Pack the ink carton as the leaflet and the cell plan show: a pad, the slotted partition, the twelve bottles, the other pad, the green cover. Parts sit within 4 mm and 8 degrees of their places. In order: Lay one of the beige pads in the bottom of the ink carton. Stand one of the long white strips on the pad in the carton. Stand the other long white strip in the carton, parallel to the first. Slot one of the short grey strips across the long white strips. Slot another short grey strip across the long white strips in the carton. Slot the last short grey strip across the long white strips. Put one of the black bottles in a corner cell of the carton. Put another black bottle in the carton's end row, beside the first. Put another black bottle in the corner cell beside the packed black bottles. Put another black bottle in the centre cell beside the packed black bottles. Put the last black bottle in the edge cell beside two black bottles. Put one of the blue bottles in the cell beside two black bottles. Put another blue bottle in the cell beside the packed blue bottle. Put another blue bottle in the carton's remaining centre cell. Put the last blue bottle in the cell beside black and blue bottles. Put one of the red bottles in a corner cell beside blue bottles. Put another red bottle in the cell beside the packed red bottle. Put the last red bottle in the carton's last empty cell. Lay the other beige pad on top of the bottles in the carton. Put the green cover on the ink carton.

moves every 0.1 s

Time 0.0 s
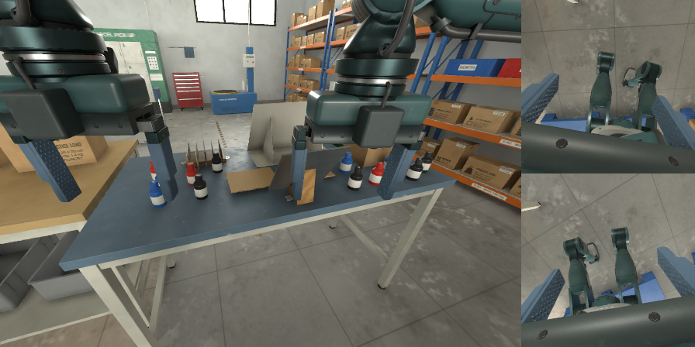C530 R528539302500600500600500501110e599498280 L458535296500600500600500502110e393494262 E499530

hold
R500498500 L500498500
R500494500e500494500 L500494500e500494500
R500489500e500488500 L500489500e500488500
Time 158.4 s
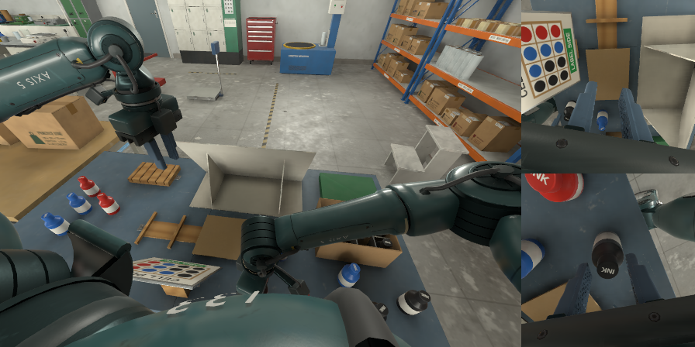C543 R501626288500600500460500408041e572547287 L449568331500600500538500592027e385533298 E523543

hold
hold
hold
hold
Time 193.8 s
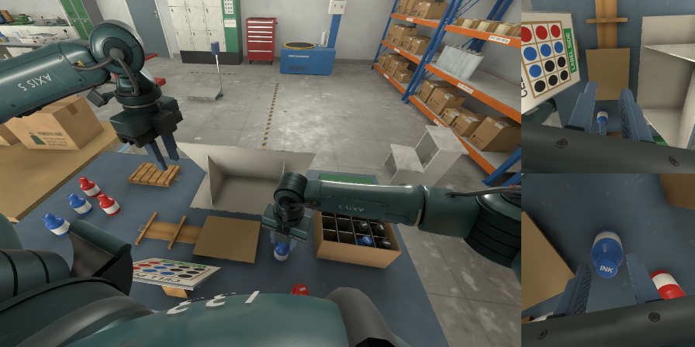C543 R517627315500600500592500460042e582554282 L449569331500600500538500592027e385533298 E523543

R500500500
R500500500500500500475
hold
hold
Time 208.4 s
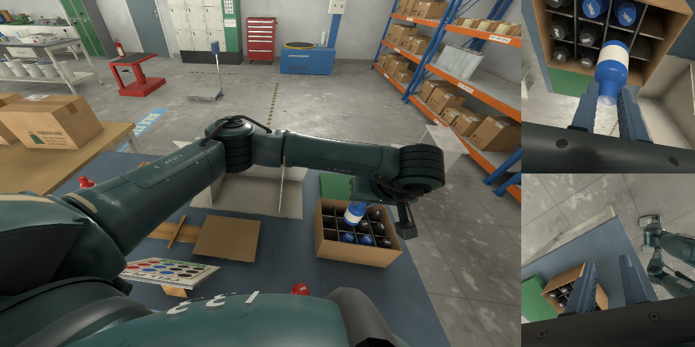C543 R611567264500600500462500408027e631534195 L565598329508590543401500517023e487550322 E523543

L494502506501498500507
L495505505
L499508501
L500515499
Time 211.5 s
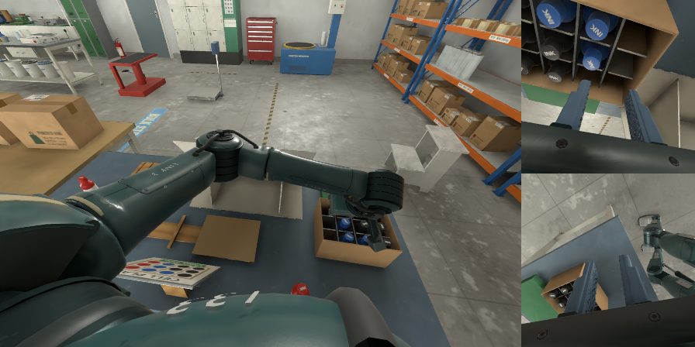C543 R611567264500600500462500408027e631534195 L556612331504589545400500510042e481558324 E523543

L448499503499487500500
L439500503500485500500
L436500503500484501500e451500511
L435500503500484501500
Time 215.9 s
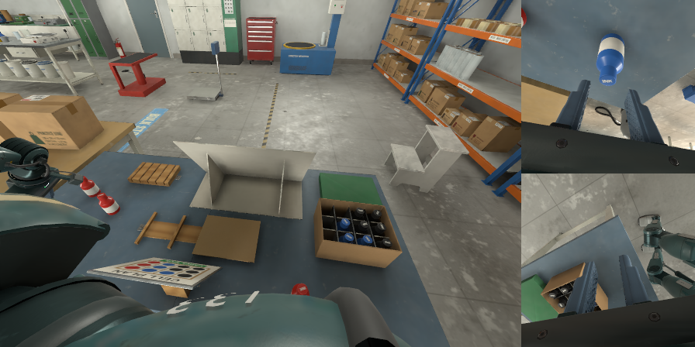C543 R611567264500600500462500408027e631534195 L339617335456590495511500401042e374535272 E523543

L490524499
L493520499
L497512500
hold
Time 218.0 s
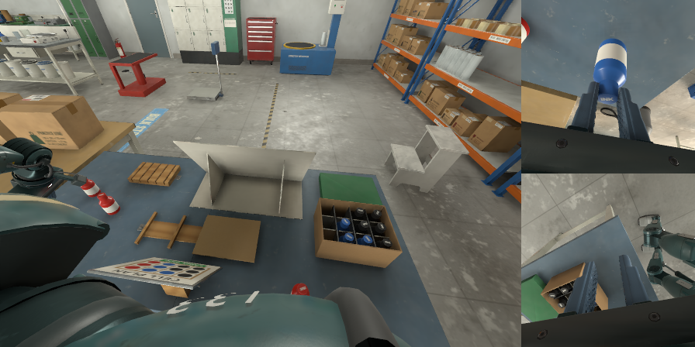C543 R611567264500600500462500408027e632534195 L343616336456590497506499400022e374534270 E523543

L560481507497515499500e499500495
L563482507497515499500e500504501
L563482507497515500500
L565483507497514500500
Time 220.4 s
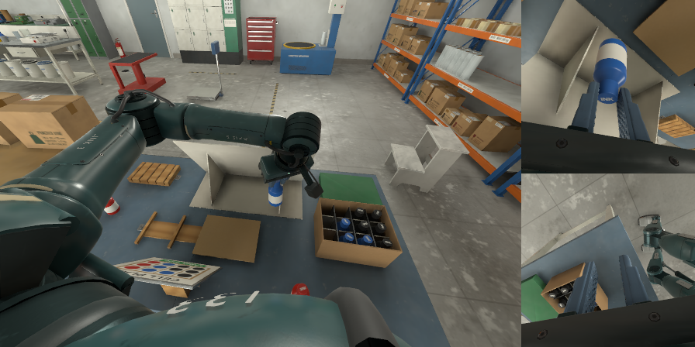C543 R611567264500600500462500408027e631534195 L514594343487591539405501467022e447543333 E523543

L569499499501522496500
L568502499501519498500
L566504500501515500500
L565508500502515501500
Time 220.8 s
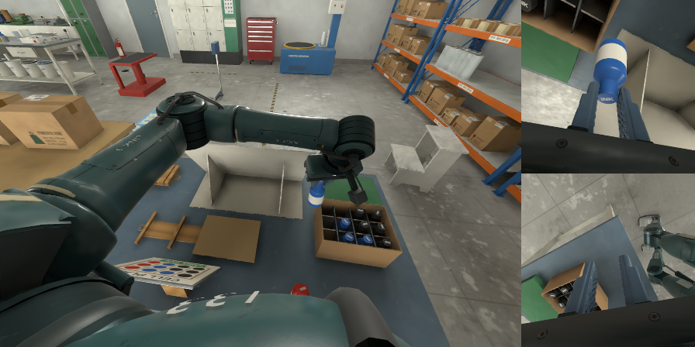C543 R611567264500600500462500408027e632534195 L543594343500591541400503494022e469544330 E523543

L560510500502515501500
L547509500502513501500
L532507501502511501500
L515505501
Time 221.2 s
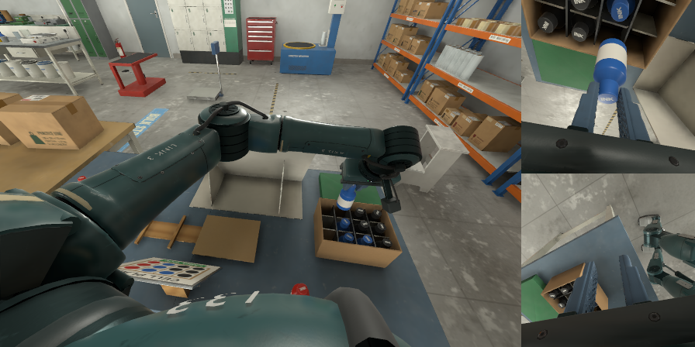C543 R611567264500600500462500408027e631534195 L563598342505590543401500512022e486545324 E523543

L504502501
hold
L499500501
hold
L499500501500501500500
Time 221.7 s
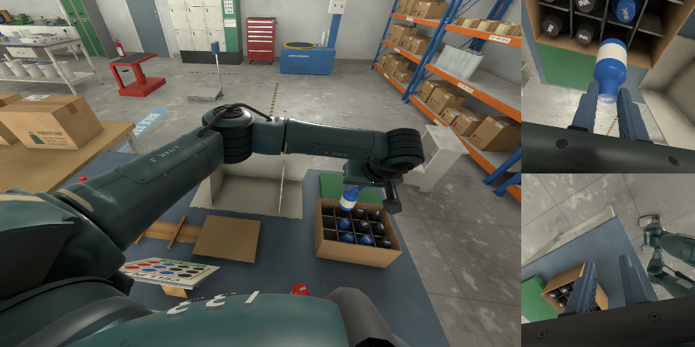C543 R611567264500600500462500408027e631534195 L565599343507590543401500515022e487545323 E523543

L499501500500501500508
L499505499
L500512499
L500521500
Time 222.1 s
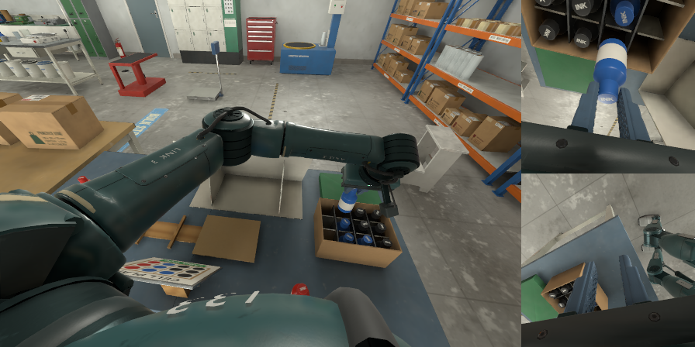C543 R611567264500600500462500408027e631534195 L565602343507590543401500516023e487547323 E523543

L500528500
L500534500
L500536499
L500534499
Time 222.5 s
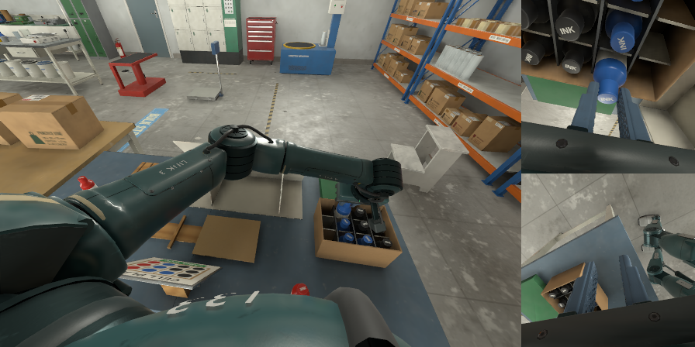C543 R611567264500600500462500408027e631534195 L565617343507590543401500516023e487554322 E523543

L500527500
L500517500
L500510499
L500507499
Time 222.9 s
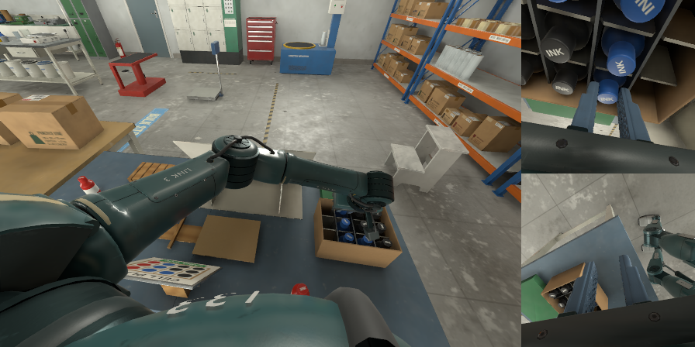C543 R611567264500600500462500408027e631534195 L565624343507590544401500516023e488558320 E523543

L500506499
L499506500
hold
hold
L498504501499500501510
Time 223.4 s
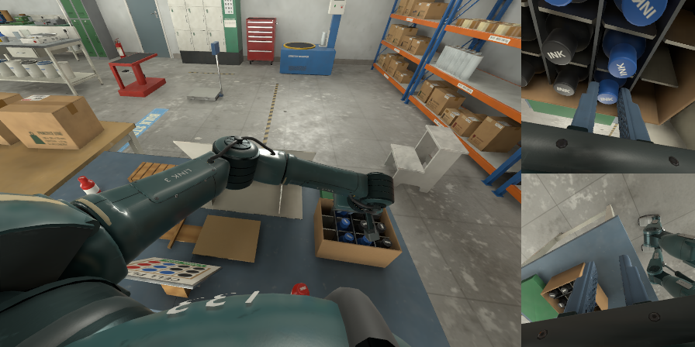C543 R611567264500600500462500408027e632534195 L565624343507589544401500516023e488559320 E523543

L498502501499499501504
hold
hold
L500499499
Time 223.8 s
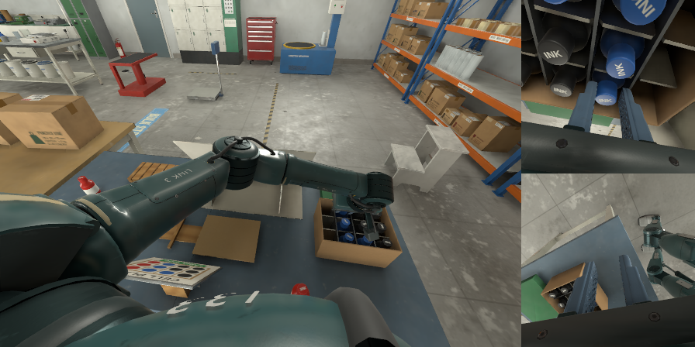C543 R611567264500600500462500408027e631534195 L565624343506590544401500515027e488559320 E523543

hold
hold
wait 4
L499500500
hold
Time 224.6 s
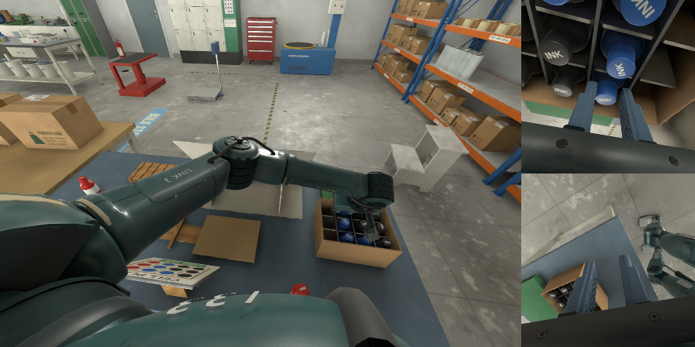C543 R611567264500600500462500408027e631534195 L565624343506590544401500515027e488559320 E523543

hold
hold
L500489500
L500478500500500500515
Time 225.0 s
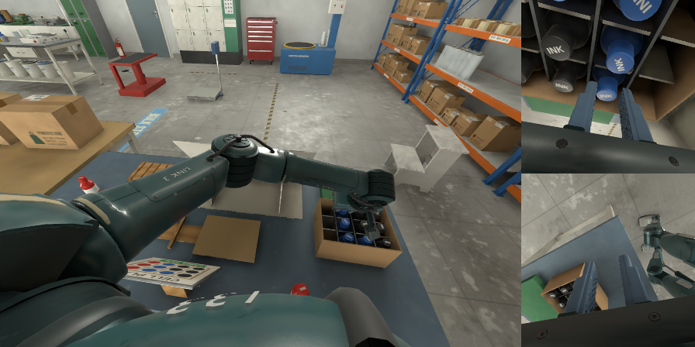C543 R611567264500600500462500408027e631534195 L565623343506590544401500515027e488558320 E523543

L497469501
L492468502
L479474503500499500500
L465483503500497500500e467486517
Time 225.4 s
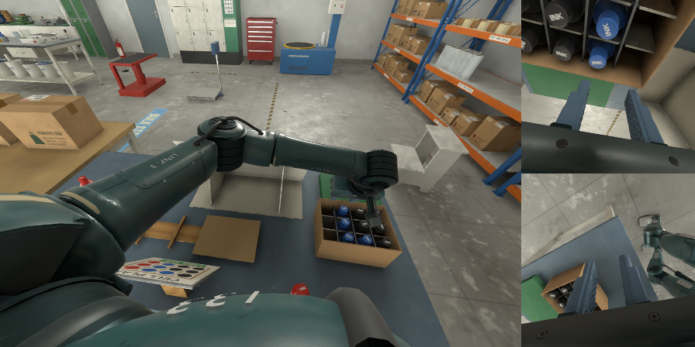C543 R611567264500600500462500408027e631534195 L560610343506590544401500515042e483551325 E523543

L449488504500496500500
L439491503500496500500
L434493502500494500500
L433495500500492501500
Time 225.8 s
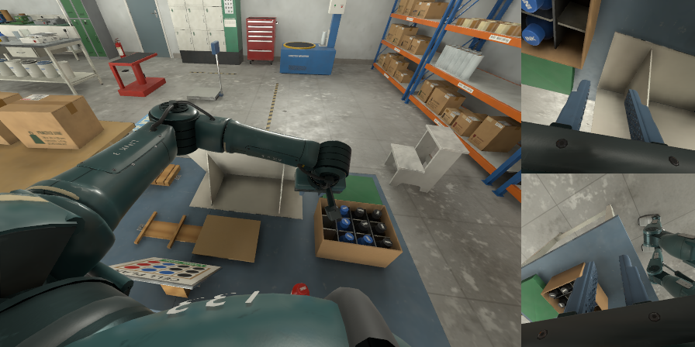C543 R611567264500600500462500408027e632534195 L533605344503590544400501507042e461547332 E523543

L433497499499491501500
L432499498499491501500
L432500498500492501500e440495493
L432500498500493501500e440494487
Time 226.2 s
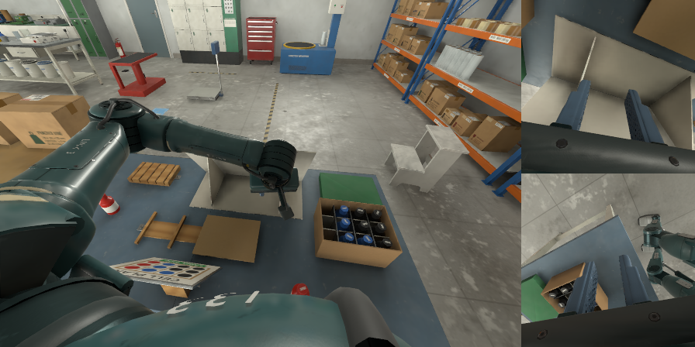C543 R611567264500600500462500408027e632534195 L504605343498590544400500495042e435546331 E523543

L433500498500493500500e437494481
L432501497500493501500e437494475
L432500498500493501500
L433500500500492501500
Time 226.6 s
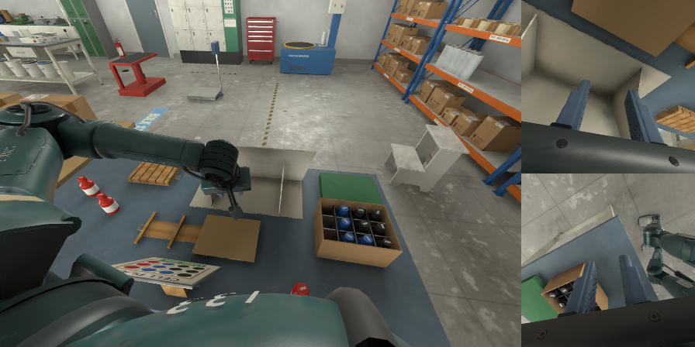C543 R611567264500600500462500408027e631534195 L479604342494590544401500486042e408543320 E523543

L433500504500492501500
L434500507500492501500
L434500511500493501500
L435500514500494501500
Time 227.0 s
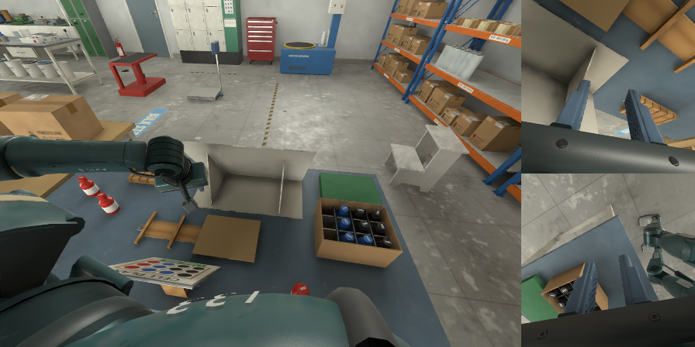C543 R611567264500600500462500408027e632534195 L447604345488590543403500474042e386542299 E523543

L436500520500495500500
L438500525500495500500
L439500527500494501500
L439501527500494501500
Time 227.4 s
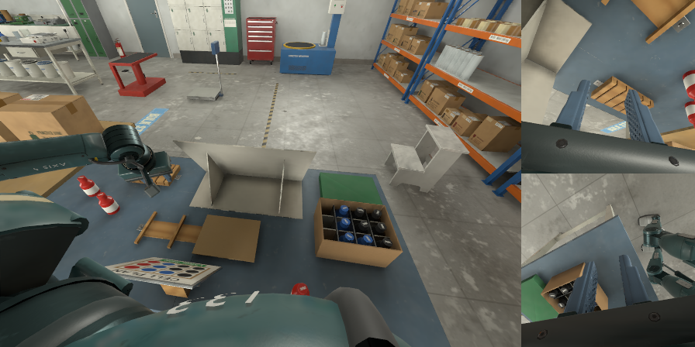C543 R611567264500600500462500408027e632534195 L423605354486590541405500467042e377539282 E523543

L438501525501494500500
L437502521501494500500e495500485
L436503518500493501500e496501489
L436504516500492501500e497500493
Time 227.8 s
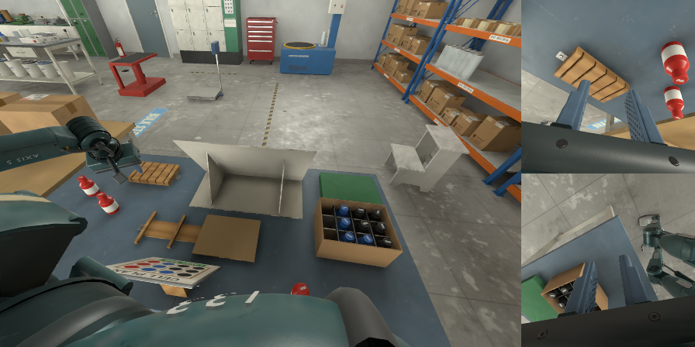C543 R611566264500600500462500408027e632534195 L396605363482590540409500459042e375539275 E523543

L435505513500493500500e498499496
L434506511500493500500e499500499
L435506510500493501500e501501504
L435506509500493501500e502501509
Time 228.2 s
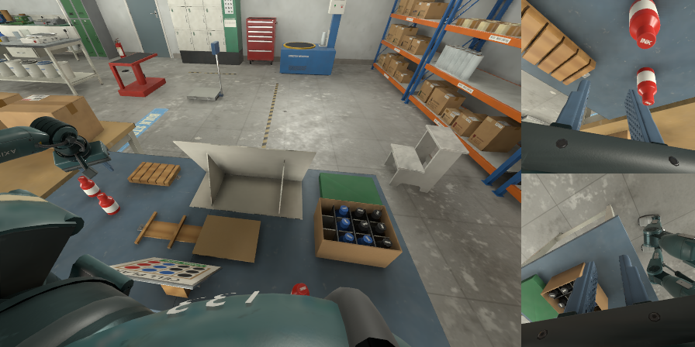C543 R611567264500600500462500408027e632534195 L365609368477590537414500448042e375539275 E523543

L436506508500493500500e505502513
L441506508500494500500
L454505506501495501500
L468504505501497501500
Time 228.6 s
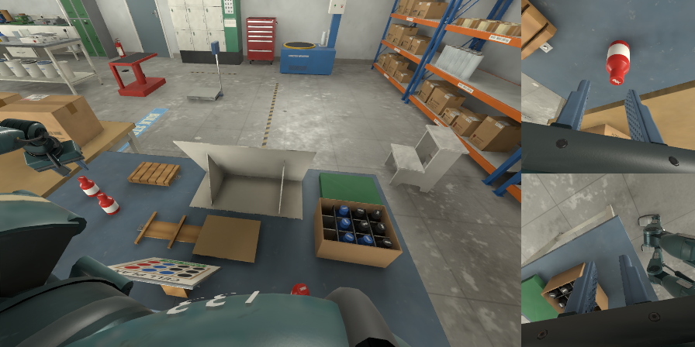C543 R611567264500600500462500408027e632534195 L342611371475590536419500442042e377540282 E523543

L484502503
hold
hold
hold
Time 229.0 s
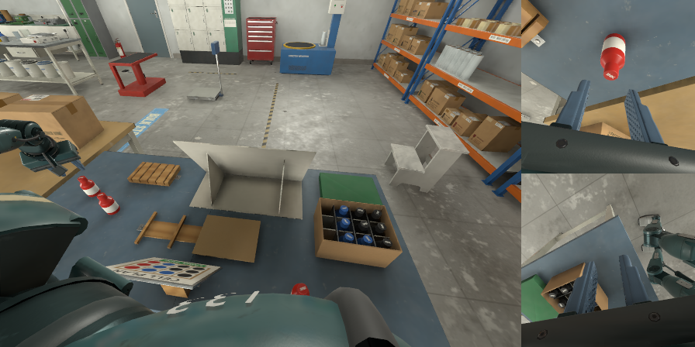C543 R611567264500600500462500408027e631534195 L339611371474590536419500441042e378540284 E523543

hold
hold
L495510504499499500500
L490521509
L489526511
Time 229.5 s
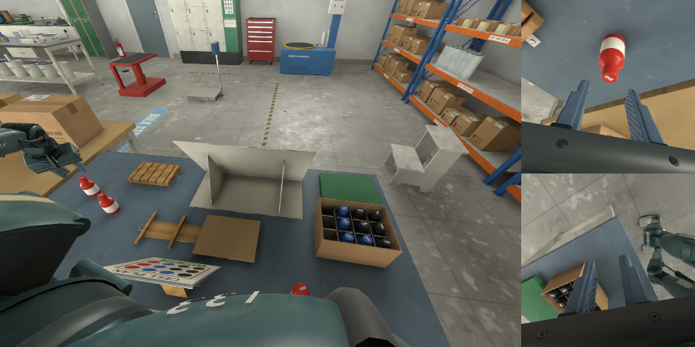C543 R611567264500600500462500408027e631534195 L337615373474590535419500441042e380541289 E523543

L491525509
L494522506
L496519504500500500500
L497512502
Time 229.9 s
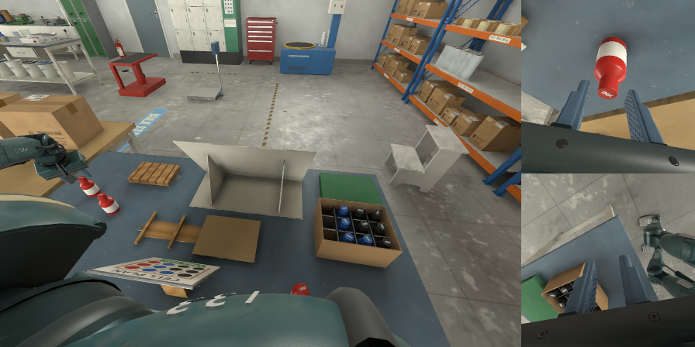C543 R611567264500600500462500408027e631534195 L334624376474590535419500441042e386546298 E523543

hold
hold
L500500499500500500475
hold
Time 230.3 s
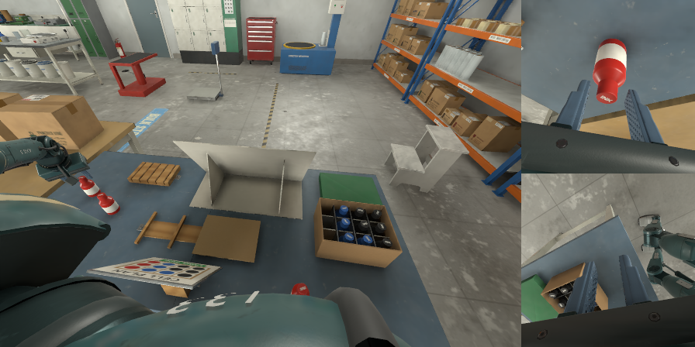C543 R611567264500600500462500408027e631534195 L334625377474590535419500441042e387547299 E523543

L500500500
hold
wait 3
L500500500500500500494
hold
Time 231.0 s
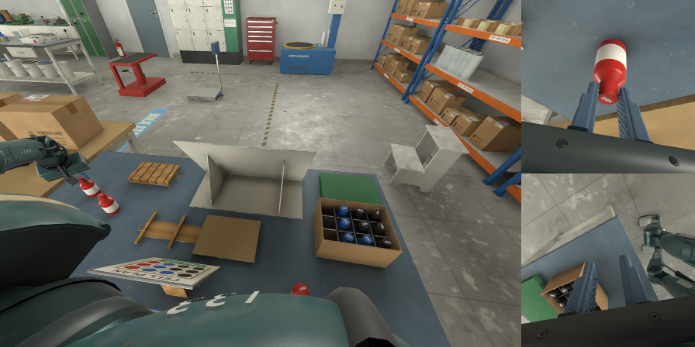C543 R611567264500600500462500408027e631534195 L334625377474590535419500441023e387547299 E523543

hold
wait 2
L500486500
L500470501
L501455501
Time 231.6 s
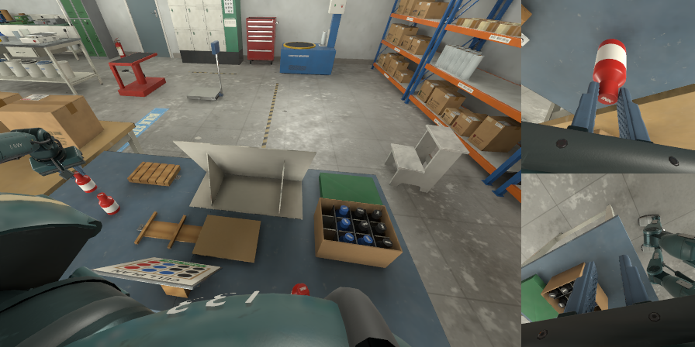C543 R611567264500600500462500408027e632534195 L334620376474590535419499441023e385544297 E523543

L506448500
L518447496
L532450492
L545460488501503500500e486501464
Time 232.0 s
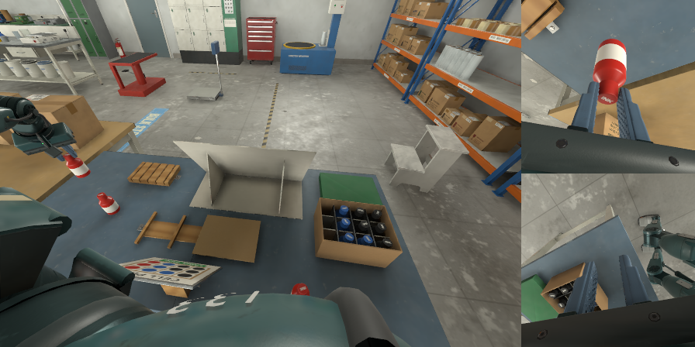C543 R611567264500600500462500408027e632534195 L344596374474590535419500441023e378540284 E523543

L555473486501506500500e490504468
L561485485500508500500e493503474
L565493484500510500500e495502480
L566499483499509499500e497503486
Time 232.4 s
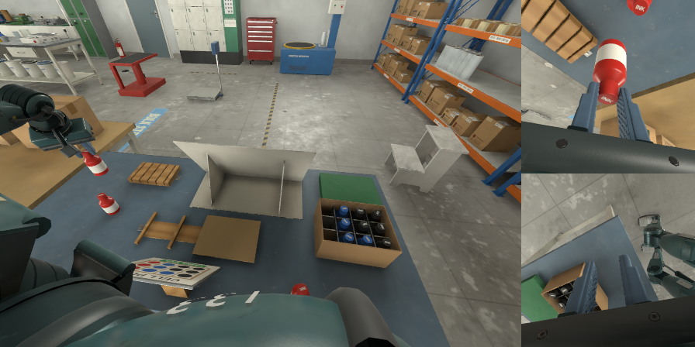C543 R611567264500600500462500408027e632534195 L370590367478589539413499451023e374542272 E523543

L566501483499508499500
L566502484499508499500
L565503483499507499500
L565503483499507499500
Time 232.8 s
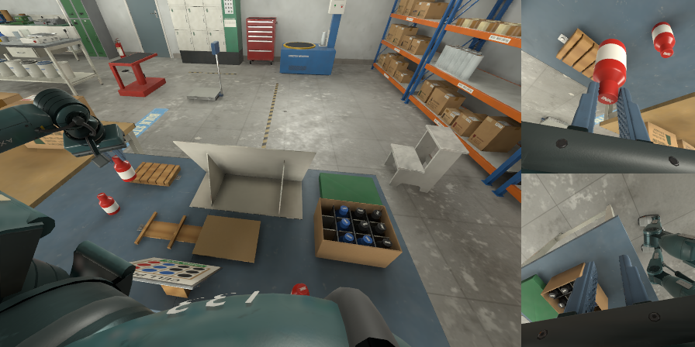C543 R611567264500600500462500408027e632534195 L393590362481590540409499459023e374541271 E523543

L566502482499507499500
L566502482499508499500
L566502483499508499500
L566502483499507499500
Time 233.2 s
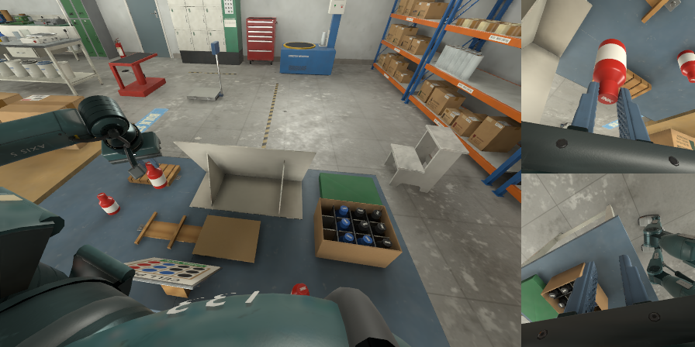C543 R611567264500600500462500408027e632534195 L424591354486590542405499470023e376540278 E523543

L565501482499507499500
L564502482499507499500
L564501482500507499500e525496547
Re499497499 L564501483500507499500e532493550
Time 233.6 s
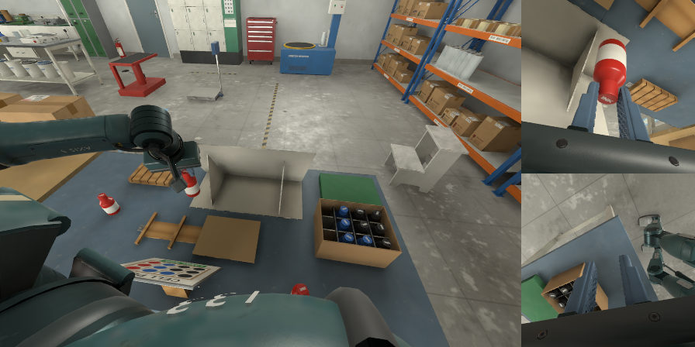C543 R611568264500600500462500408027e632535195 L452592346491590543402500480023e384540296 E523543

L564501483499507499500e539493550
L564500482499507500500e548494551
L564500482500507500500e555495548
Re500500499 L563500482500507499500e558496541
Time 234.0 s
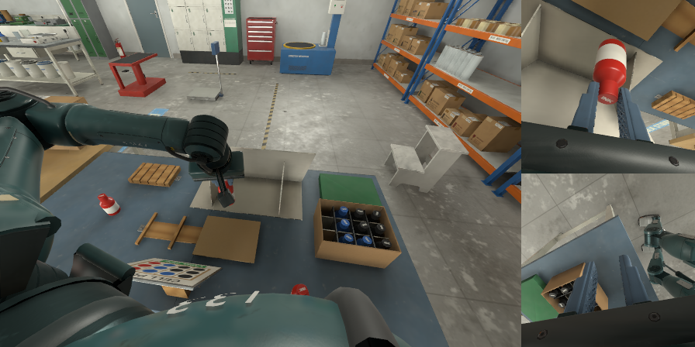C543 R611568264500600500462500408027e631534195 L476592340494590544401499488023e404537318 E523543

L563500483499507499500e561498535
Re500503501 L563500483499507500500e565498529
L564500483500507499500e566497522
L563500482500507499500
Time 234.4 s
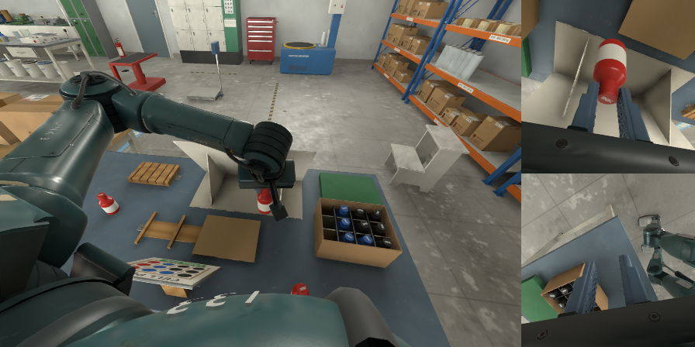C543 R611567264500600500462500408027e631534195 L506591332499590544400500499023e432535331 E523543

L564499482500508499500
L564501482500510499500
L563503483500512499500
L561505484500509500500
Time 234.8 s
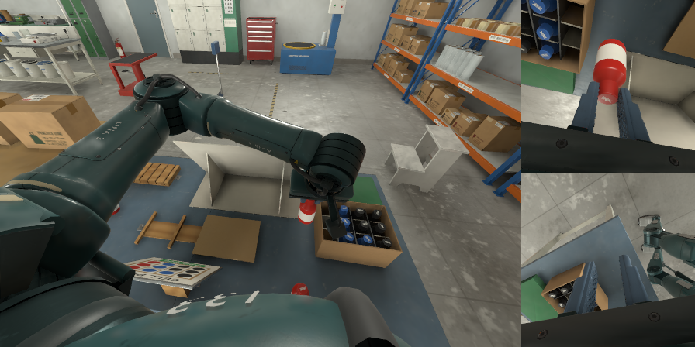C543 R611567264500600500462500408027e631534195 L533592325506590543401500514023e459536332 E523543

L556508485e554503489
L541512488500501499500
L525514493
L511510498
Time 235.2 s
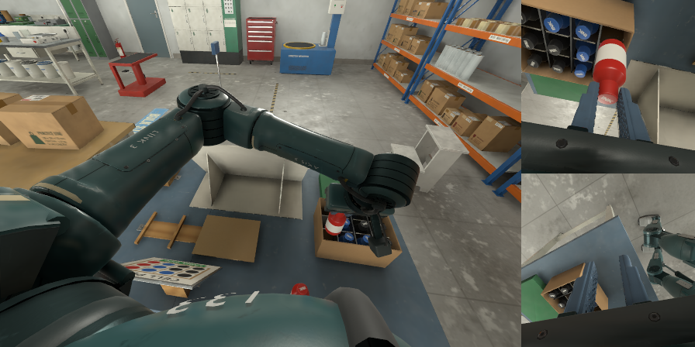C543 R611567264500600500462500408027e631534195 L549597321507590543401500515023e477539328 E523543

hold
hold
hold
L500506500500500500507
L500514500
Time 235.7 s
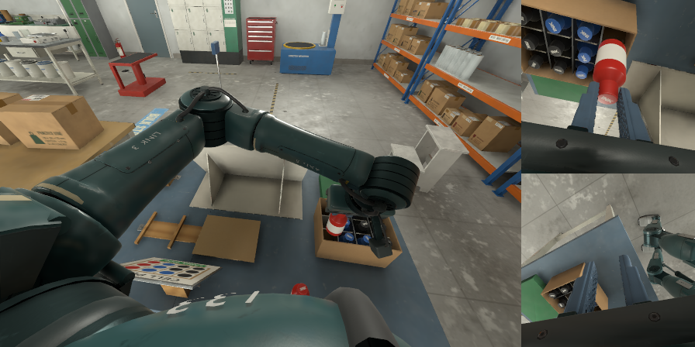C543 R611567264500600500462500408027e631534195 L549598321507590543401500515023e478540328 E523543

L499521499
L499525499
L500531499
L501535499499500500500
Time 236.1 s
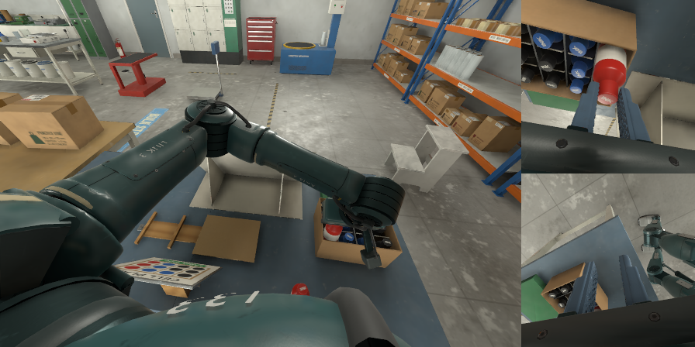C543 R611567264500600500462500408027e631534195 L549609321507590543401500515023e478546327 E523543

L501536499
L501532499
L500522499
L499513499
